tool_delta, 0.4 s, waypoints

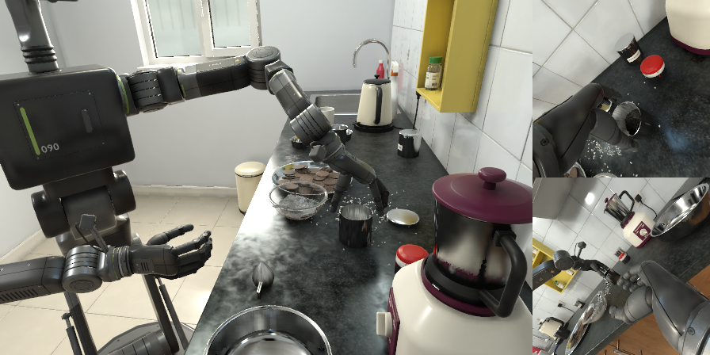R -172 402 602, 65 0 76, 76 0 -65, 42, tips 15 18 124, 21 75 125, 4 75 125, -12 76 121, -28 78 109. L 184 411 685, 0 100 1, -98 0 17, 92, tips 15 6 125, 21 -101 126, 4 -102 125, -12 -103 122, -27 -98 106. Camera 1410, -3 42 91, 100 6 0

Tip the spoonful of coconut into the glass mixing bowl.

R500500500500499499499t500500500i500500500m500500500r500500500 L501499532500500500502t500503499i500499500m500500500r500501500l499497498
